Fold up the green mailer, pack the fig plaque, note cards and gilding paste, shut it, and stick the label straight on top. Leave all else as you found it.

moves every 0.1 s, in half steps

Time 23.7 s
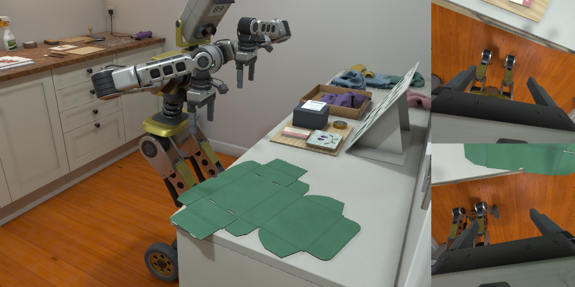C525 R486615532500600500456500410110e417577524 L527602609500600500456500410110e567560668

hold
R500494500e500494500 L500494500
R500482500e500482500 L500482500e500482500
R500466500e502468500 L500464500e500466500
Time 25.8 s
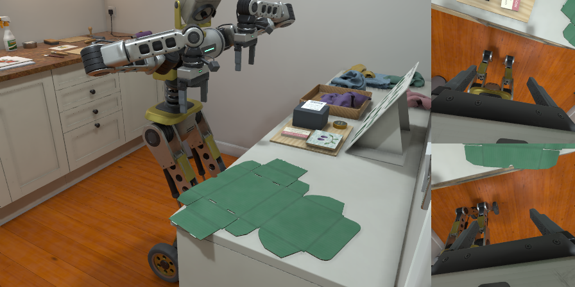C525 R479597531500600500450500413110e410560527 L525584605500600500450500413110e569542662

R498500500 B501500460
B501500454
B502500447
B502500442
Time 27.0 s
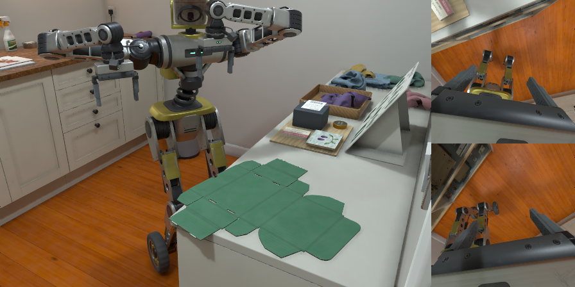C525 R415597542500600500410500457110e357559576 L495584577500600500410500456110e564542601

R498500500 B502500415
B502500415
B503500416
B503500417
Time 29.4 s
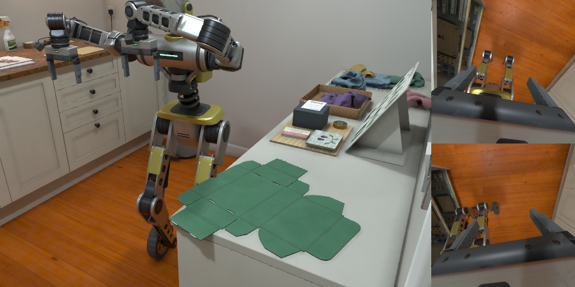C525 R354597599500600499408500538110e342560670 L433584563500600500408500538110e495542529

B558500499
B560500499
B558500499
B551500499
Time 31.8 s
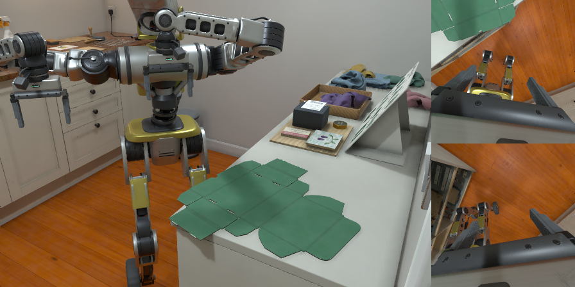C525 R381597491500600500404500471110e327560541 L466584514500600500404500471110e534543522

B510501582
B510501580
B509500577
B508500573
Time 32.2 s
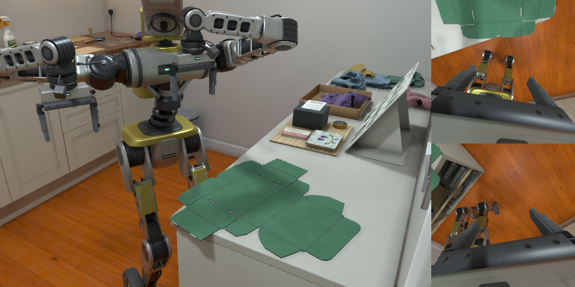C525 R406597474500600500414500449110e342561508 L483584516500600500414500449110e547543540

R500500500 B508501569
B508501564
B507500558
B506500551
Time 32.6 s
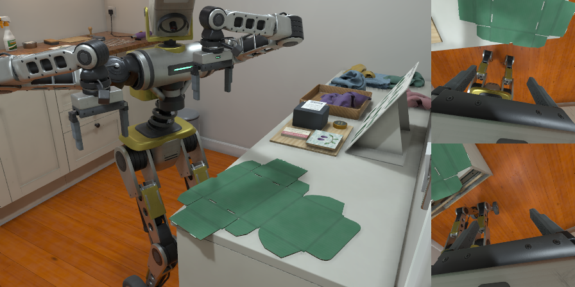C525 R428597465500600500425500434110e359561486 L496584520500600500425500434110e555543557

B505500545
B505500537
R498500500 B504500529
B502500521
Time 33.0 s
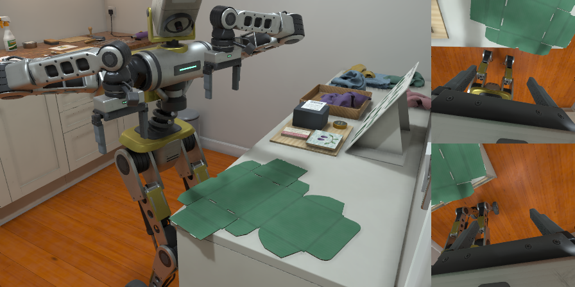C525 R441597461500600500432500427110e371560474 L503584524500600500432500427110e558543567

B501500513
L498500500
hold
R498500500
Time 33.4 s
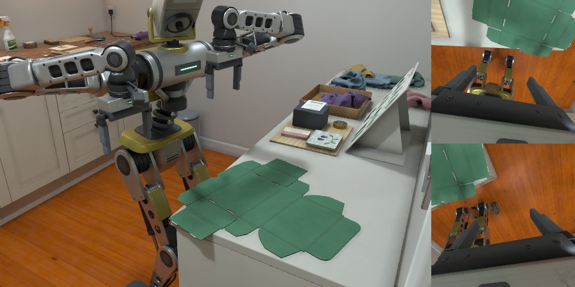C525 R443597461500600500433500426110e374560473 L503584524500600500433500426110e558542569

L500500500
hold
hold
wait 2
R502502500
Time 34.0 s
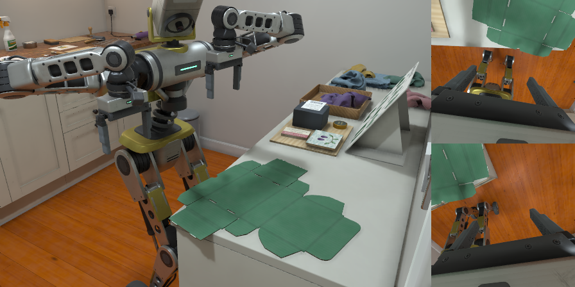C525 R443597461500600500433500426110e373560473 L503584524500600500433500426110e558543569

R506504497502502498500
R511508496505504495500e503514493
R519512494507504493500e510524486
R527516491508504490500e511526484
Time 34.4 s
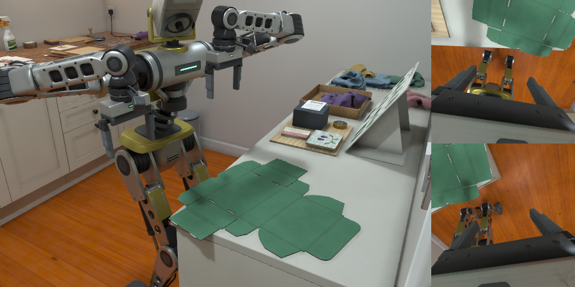C525 R446599460504600504431506427110e374563471 L503584524500600500433500426110e558543569

R533518490510506488500e515530481
R539520489512506488500e520532476
R547522489512506490500e527534473
R555524490510506490500e535534469
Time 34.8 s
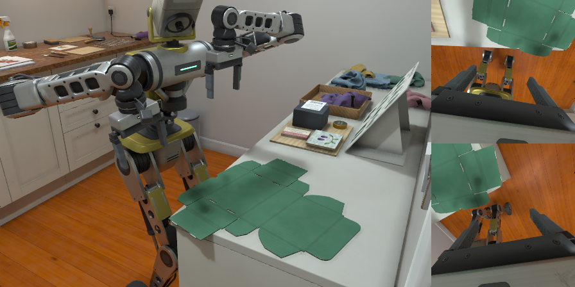C525 R455604458513598512429518432110e379569466 L503584524500600500433500426110e558542569

R561526491511504492500e541528468 Le500502500
R566526492509502494500e546520465
R572522493507502495500e556512463
R570522495504502499500e559506467
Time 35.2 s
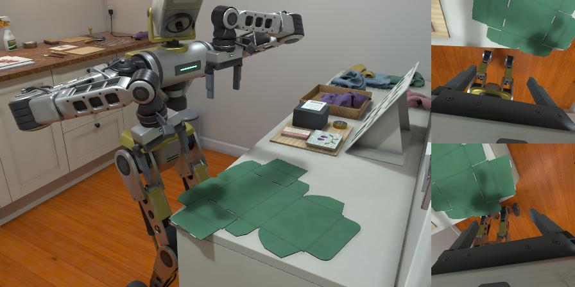C525 R469609456517597518429525434110e389574459 L503584524500600500433500426110e558543569

R566518494500500502500e561496468
R564516492497500505500e562484472 Le500502500
R559514489493502505500e561478477 Le500504500
R554510486489502506500e556472484
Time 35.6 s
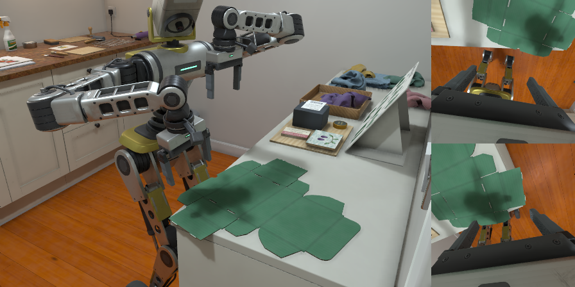C525 R483613454513598515427520434110e403572453 L503584524500600500433500426110e558543569

R546506483487502508500e552468486
R537504479485502509500e549462491
R531502478485502507500e540466495
R524498477485504507500e534466498
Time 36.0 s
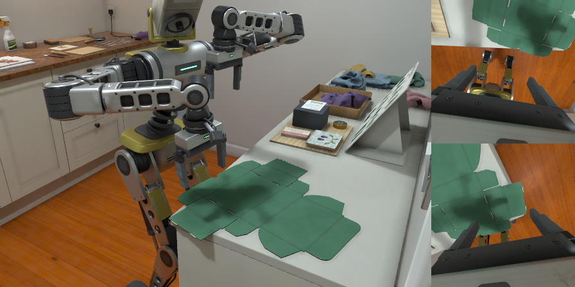C525 R490613450507600505426509434110e413564451 L503584524500600500433500426110e558543569

R518496478487504506500e531466500
R515494481489504504500e523472502
R510496486491502504500e514482501
R504498491e508490501
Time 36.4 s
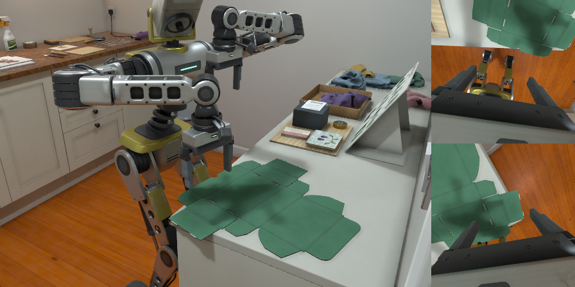C525 R493612446504600497424501435110e419558451 L503584524500600500433500426110e558543569

R502498498498500500500
hold
R500500500
hold
L500502498500500500496
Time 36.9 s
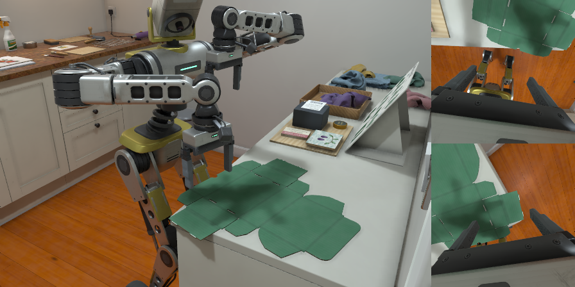C525 R493612446504600496424500435110e419558451 L503584524500600500433500426110e558543569

L504526477498500498500
L509556450497498496494
L511580427495498495500
L511590417493498493495
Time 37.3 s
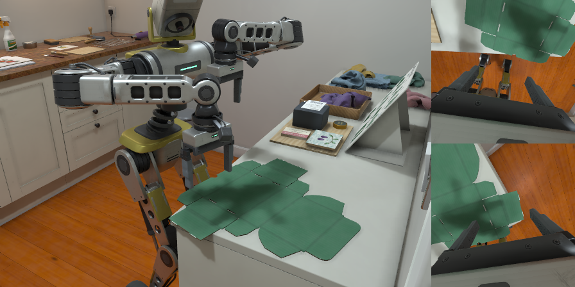C525 R493612446504600496424500435110e419558451 L505595515502600499434500425100e557548564

L513596414492498491500
L515596414493498493494
L515596414493498493500
L513596414493498493496
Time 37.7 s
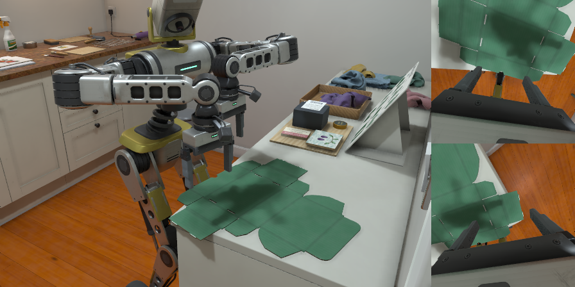C525 R493612446504600496424500435110e419558451 L508615497508600494435501424089e551558554

L510598423493500493500
L510602435493500493500
L508596458
L504582479
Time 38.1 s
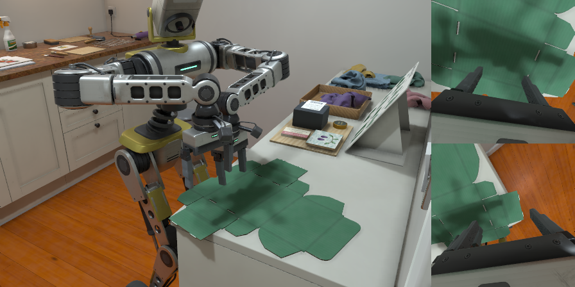C525 R493612446504600496424500435110e419558451 L510637483512599491436501423085e544570546

L501558492
L500536498
L500522500
L500518500
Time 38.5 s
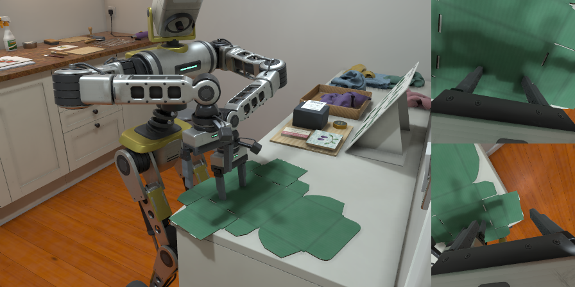C525 R493612446504600496424500435110e419558451 L510646482512599490436500424085e543575545

L500516500
L500518500
hold
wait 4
R501502496
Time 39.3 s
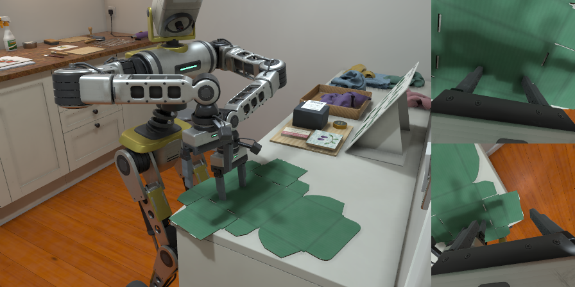C525 R493612446504600496424500435110e419558451 L510646482512599490436500424085e543575545

hold
hold
hold
R514506499500502500487 L500514500
R529514501500502498470 L501510504
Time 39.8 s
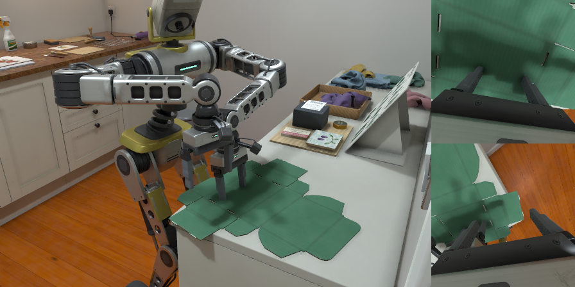C525 R494613446504600496423500436099e420558451 L510646482512599490436500424085e543575545

R538518499500504498500 L503510516
R541518501498504498480 L506510531
R543518502498504498500 L508510545
R547522503498504498481 L511510551
